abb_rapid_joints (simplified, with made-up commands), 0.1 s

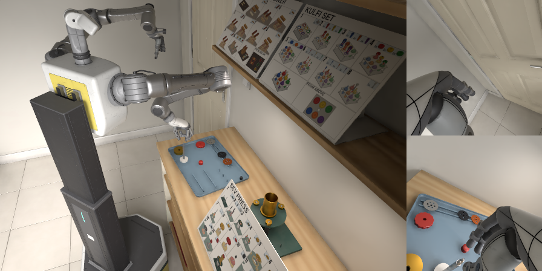R joints 75 50 -108 135 -131 101 -11, 362 -260 168, 0 0 -100, 52 -86 0, 22, tips 15 31 134, 26 70 136, 7 70 135, -11 43 71. L joints 97 47 -71 92 -112 93 -97, 661 82 488, 0 0 -100, -94 -35 0, 104, tips 9 10 133, 25 -112 135, 6 -113 135, -11 -113 131. Torso joints 924. Base. Camera -654 -960 1083, 70 40 -59, 49 -87 1
T_ROB_R: MoveAbsJ [74.8,49.7,-108.3,135.3,-131.4,101.3,-11.3], v10, fine, tool0;
T_ROB_R: g_MoveTo 22.4;
T_ROB_R: Set_thumb [15.4,31.3,134.0];
T_ROB_R: Set_index [25.9,69.7,135.5];
T_ROB_R: Set_middle [6.8,70.0,135.4];
T_ROB_R: Set_ring [-11.0,43.4,71.2];
T_ROB_L: MoveAbsJ [97.4,47.0,-71.0,91.7,-112.1,93.2,-96.8], v10, fine, tool0;
T_ROB_L: g_MoveTo 103.7;
T_ROB_L: Set_thumb [8.8,9.9,133.1];
T_ROB_L: Set_index [24.9,-112.5,134.8];
T_ROB_L: Set_middle [6.5,-112.6,135.3];
T_ROB_L: Set_ring [-11.4,-113.2,131.3];
Set_torso [924.4];
Set_base [0.0,0.0,0.0];

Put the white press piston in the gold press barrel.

T_ROB_R: MoveAbsJ [73.9,49.2,-108.8,134.2,-132.5,100.8,-11.3], v50, fine, tool0;
T_ROB_R: g_MoveTo 22.8;
T_ROB_R: Set_thumb [15.1,31.1,134.0];
T_ROB_R: Set_index [25.2,70.1,134.9];
T_ROB_R: Set_middle [6.8,70.1,135.2];
T_ROB_R: Set_ring [-11.0,43.4,71.3];
T_ROB_L: MoveAbsJ [97.4,47.0,-71.0,91.6,-112.1,93.2,-96.9], v10, fine, tool0;
Set_base [0.1,0.0,0.0];
